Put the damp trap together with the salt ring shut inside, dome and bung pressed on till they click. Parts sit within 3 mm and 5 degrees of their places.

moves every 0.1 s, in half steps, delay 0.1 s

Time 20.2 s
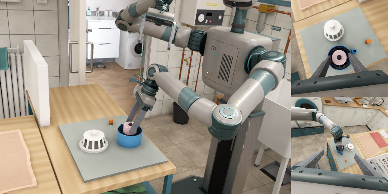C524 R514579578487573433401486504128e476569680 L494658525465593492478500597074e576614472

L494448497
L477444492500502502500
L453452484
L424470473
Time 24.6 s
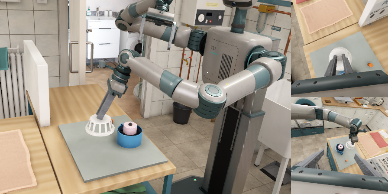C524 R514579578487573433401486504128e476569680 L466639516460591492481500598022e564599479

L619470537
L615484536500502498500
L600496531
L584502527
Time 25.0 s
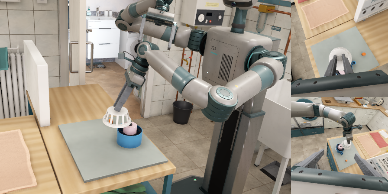C524 R514578578487573433401486504128e476569680 L481634520460591493482500598022e570599473

L563502520
L543502514
L526500506
hold
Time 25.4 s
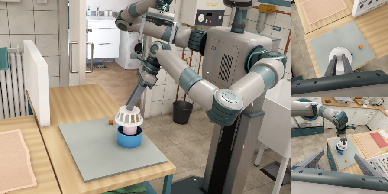C524 R514578578487573433401486504128e476569680 L492634524460592493483500598022e573600470

hold
hold
hold
L502516500500502496500
L500534500501502492500
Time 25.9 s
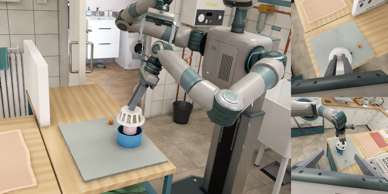C524 R514579578487573433401486504128e476569680 L493635525461592493482500598022e574600470

L496550500503500490500
L494556499503500490500
L496548498503500492500
L500536498
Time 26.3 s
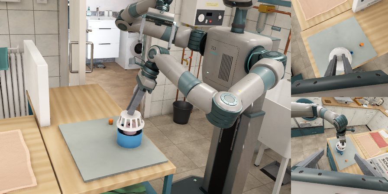C524 R514579578487573433401486504128e476569680 L492642525466594494483500599022e573604472

L508522501500500500500
L514514501500500504500
L516512501497500510500
L516512501497500512500
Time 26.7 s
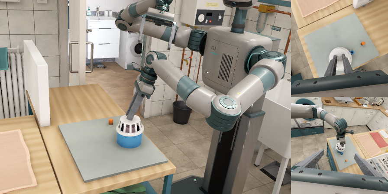C524 R514579578487573433401486504128e476569680 L493646525466594494483500599022e575607471

L512520501499500510500
L510526501499500506500
L508538501
L508546501
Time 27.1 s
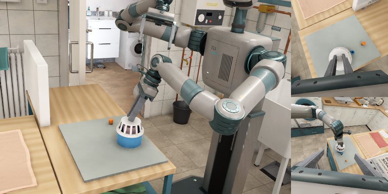C524 R514578578487573433401486504128e476569680 L494648525460591493483500599022e577608470

L508548501
L510542501
L508530501
L508518501
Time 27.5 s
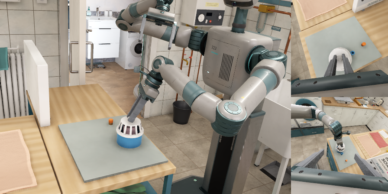C524 R514578578486573433401485504128e476570680 L493648525457590493483500599022e578610469

L508504501
L510494501
L510488501
L510482501
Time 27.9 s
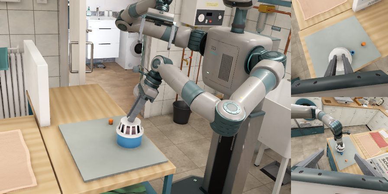C524 R513579578487573433401486504128e476570680 L493648525459591493483500599022e577609470

hold
L504484500
L502492500
hold
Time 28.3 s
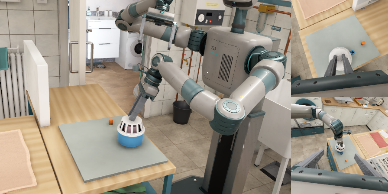C524 R514578578487573433401486504128e476569680 L494646525461592493483500599022e576608470

hold
hold
L504506500
L504514500
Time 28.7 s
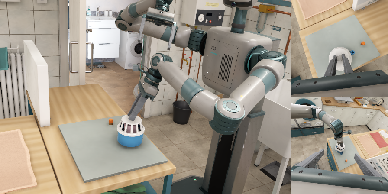C524 R514578578487573433401486504128e476569680 L494646525461592493483500599022e576608470

L504516500
L502508500500500500524
hold
hold
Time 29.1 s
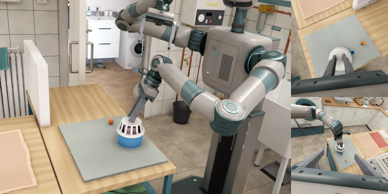C524 R514578578487573433401486504128e476569680 L494648525461592493483500599046e577609470

L502500498
L502498498
L502488498
L502476500
L499456506500506500500
L495444516500510500500
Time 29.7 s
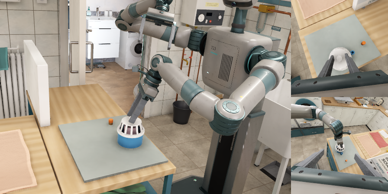C524 R514579578487573433401486504128e476569680 L494646525461592493483500599046e576607470

L481450532500518500500
L467470551500522500500
L451504574500532500500
L440530589500540500500
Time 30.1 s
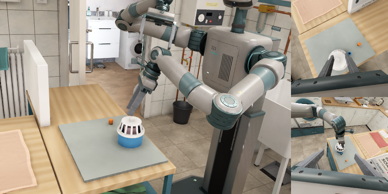C524 R514578578487573433401486504128e476569680 L491640530461592497492500600046e571604474

L435554599500546500500
L435566601500550500500
L437574599500550502500
L442578593500548502500
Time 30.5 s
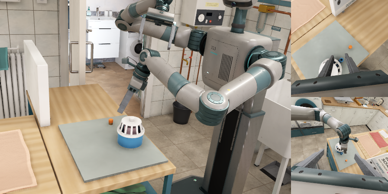C524 R514579578487573433401486504128e476569680 L480648545462592506517500599046e562608483

L449572582502540502500
L458562567502532502500
L472548550502522502500
L481532532
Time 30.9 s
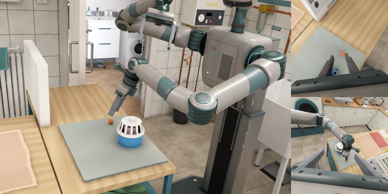C524 R514579578487573433401486504128e476569680 L472658557464592514536500593046e558612490

hold
L497506508500502500500
hold
hold
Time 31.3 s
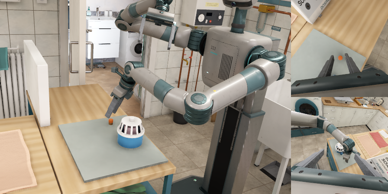C524 R514578578487573433401486504128e476569679 L470663561464592516541500591046e556614494

hold
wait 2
L504508500
L504518502
L504532502
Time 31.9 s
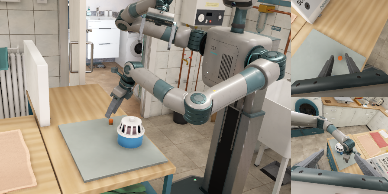C524 R514578578487573433401486504128e476569680 L470664561465592516541500591046e556614494

L502538500
L502536500
L502528500
hold
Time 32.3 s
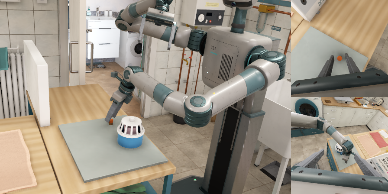C524 R514579578487573433401486504128e476569680 L469669561465592516541500591046e557617495

L504508500
hold
L502500498500500502460
L502498498500500502460
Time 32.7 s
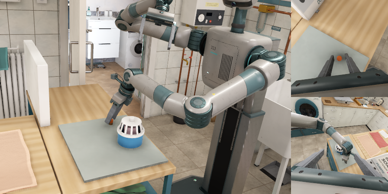C524 R514579578487573433401486504128e476569680 L470671561465592516541500591041e557618495

L502498498500500500474
hold
hold
hold
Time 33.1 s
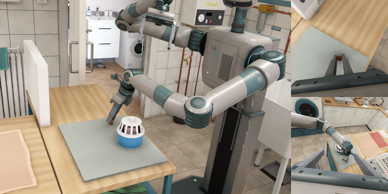C524 R514579578487573433401486504128e476569680 L469671561465592516541500591020e557618495

L502488500
L504476498500502502500
L508460495500510502500
L517452487500520500500
L526448480500532500500
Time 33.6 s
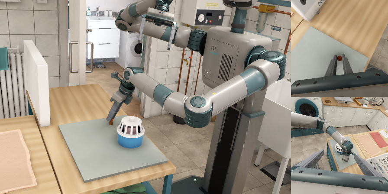C524 R514579578487573433401486504128e476569680 L470667561464592517543500590020e558616493

L533450473500542500500
L537454467500548500500
L539458465500550500500
L541462465500548500500
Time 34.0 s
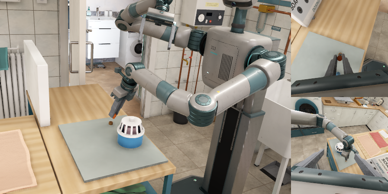C524 R514579578487573433401486504128e476569680 L474661557468592523559501581020e560612488

L541466465500546500500
L539474467500540500500
L535480467500532498500
L530486475500522498500
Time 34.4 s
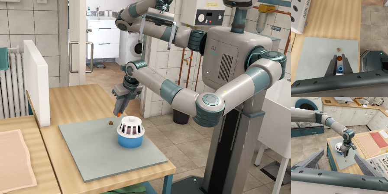C524 R514579578487573433401486504128e476569680 L480656552475592530577501563020e564609482

L522490478500514500500
L515494487500508500500
hold
hold
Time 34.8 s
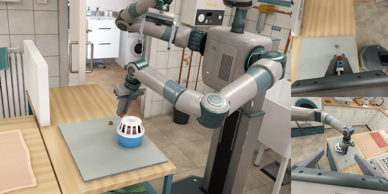C524 R514579578487573433401486504128e476569680 L483654548479592532584500555020e567608479

hold
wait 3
L507500493
L511502485
L516512475
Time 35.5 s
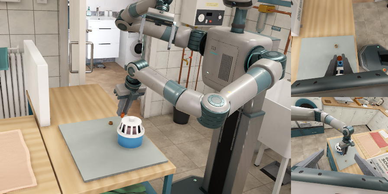C524 R514579578487573433401486504128e476569680 L484654548479592532584500554020e567608478

L519520470
L516526475
L512528483
L507528493
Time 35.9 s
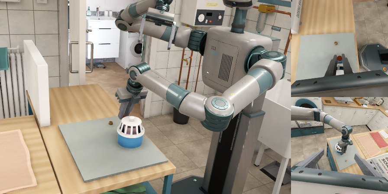C524 R514578578487573433401486504128e476569680 L486657544479592533584500554020e571610476

L504524496
L502520498
L502516498
L502512500
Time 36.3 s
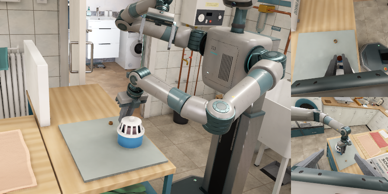C524 R514579578487573433401486504128e476569680 L486661543479592533584500554020e571612476

hold
hold
L504502500500500500513
hold
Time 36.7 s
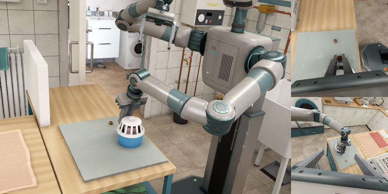C524 R514578578487573433401486504128e476569680 L486662543479592533584500554023e571613476

L502498500
hold
hold
L504490500
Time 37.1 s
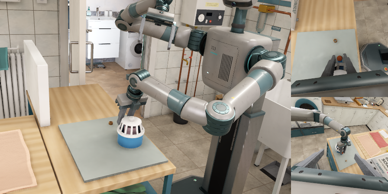C524 R514579578487573433401486504128e476569680 L486663543479592533584500554033e571613476

L502486500
L502478500
L502472502
L500474504
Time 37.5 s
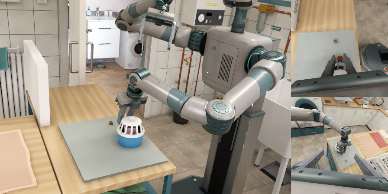C524 R514579578487573433401486504128e476569680 L486661543479592533584500554033e571611476

L499478506
hold
hold
hold
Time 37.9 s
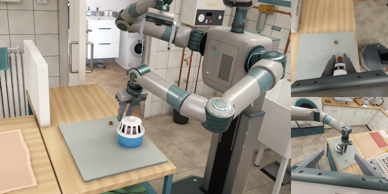C524 R514579578487573433401486504128e476569680 L486658544479592533584500554033e570610476

L502498500500500500467
hold
hold
hold
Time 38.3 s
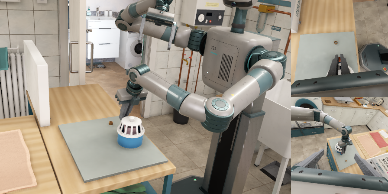C524 R514579578487573433401486504128e476569680 L485658544479592533584500554000e570610476

hold
L502504500
L504512498
L504520498
L504524496
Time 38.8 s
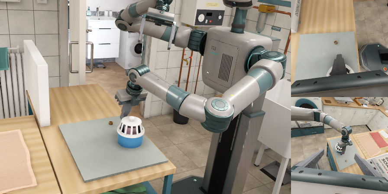C524 R514579578487573433401486504128e476569680 L486659544479592533584500554000e570611476

L504526496
L507534495500500500500
L507540493
L507546493
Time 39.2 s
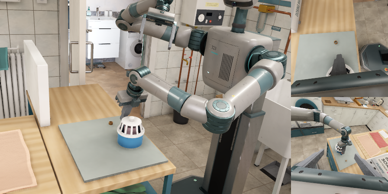C524 R514578578486573433401485504128e476569680 L486660544477592533584501554000e571612476

hold
hold
hold
L505536494
L505526494
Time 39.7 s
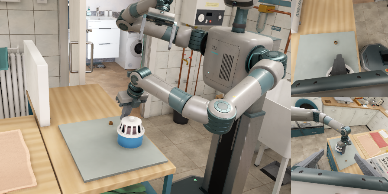C524 R514578578486573433401485504128e476570680 L486660544477591534584501554000e571612476

L502502498
L502474502
L501438508
L502400518498500500540
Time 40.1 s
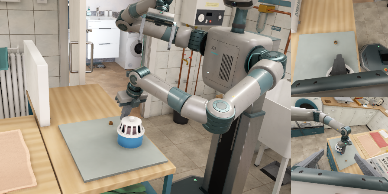C524 R513579578487573433401486504128e476570680 L485659544479592533584500554000e570610476

L506382529500500502540
L507388537500500500540
L503408534500500500540
R502500498 L501426530500500500537
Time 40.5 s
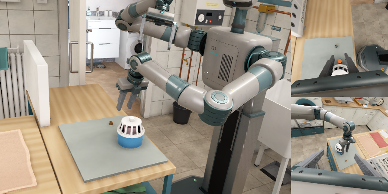C524 R514578578487573433401485504128e476569680 L485644547478592533584500555043e567603477

L500446522
L503464514
L503478508
hold
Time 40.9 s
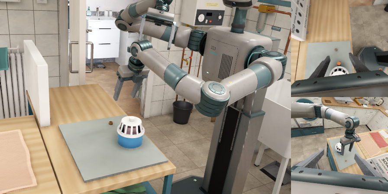C524 R514579578487573433401486504128e476569680 L485634552478592533584500555080e563596479

hold
hold
hold
L504498500
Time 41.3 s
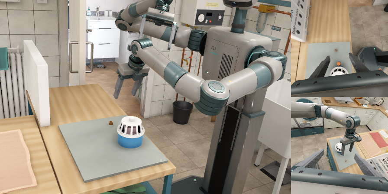C524 R514579578487573433401486504128e476569680 L485633552478592533584500555080e563596479

hold
hold
hold
hold
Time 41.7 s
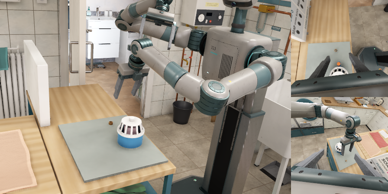C524 R514579578487573433401486504128e476569680 L485633552478592533584500555080e563596479

hold
hold
hold
hold
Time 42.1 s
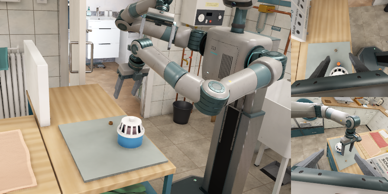C524 R514579578487573433401486504128e476569680 L485633552478592533584500555080e563596479

done
